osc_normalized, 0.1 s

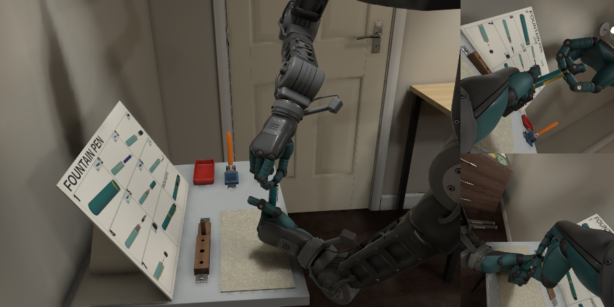R 229 -11 158, 8 4 -100, 65 76 8, 0, tips 18 36 106, 18 58 108, 7 44 69, -10 40 61. L 230 -63 100, 10 -95 31, -98 -14 -11, 0, tips 54 -100 78, 23 -46 56, 5 -44 52, -12 -42 47. Base. Camera 309 643 559, 0 -90 -44, -100 3 -6

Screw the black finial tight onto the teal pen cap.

[0.001, -0.001, -0.003, 0.008, 0.004, -0.136, 1.00, 0.000, 0.000, 0.000, 0.000, 0.000, 0.000, 0.000, 0.000, 0.000, 0.000, 0.000, 0.000, 0.000, 0.000, 0.000, 0.000, 0.000, 0.000, 1.00, 0.000, 0.000, 0.000, 0.000, 0.000, 0.000, 0.000, 0.000, 0.000, 0.000, 0.000, 0.000, 0.000, 0.000, 0.000]
